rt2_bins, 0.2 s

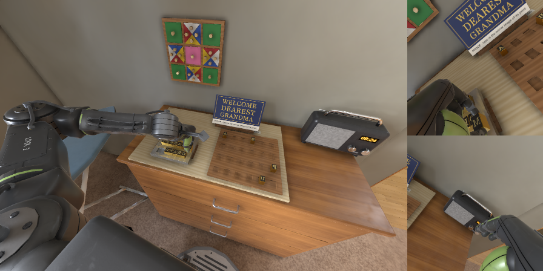R 436 -306 352, 0 0 -100, 100 0 0, 96, tips 15 -12 123, 21 106 124, 4 106 125, -13 107 122, -28 104 102. L 430 239 81, 0 0 -100, -99 -12 0, 9, tips 15 -31 124, 15 -65 125, 7 -45 63, -10 -43 56, -22 -41 51. Base. Head 24 45. Camera 97 32 534, 65 28 -71, 40 -92 0

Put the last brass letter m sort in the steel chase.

0 128 128 128 128 128 128 0 128 128 128 128 128 128 128 128 128 128 128 128 128 128 128 118 165 128 128 128 128 255 128 128 128 128 128 128 128 128 128 128 128 128 128 128 128 128 128 128 128 128
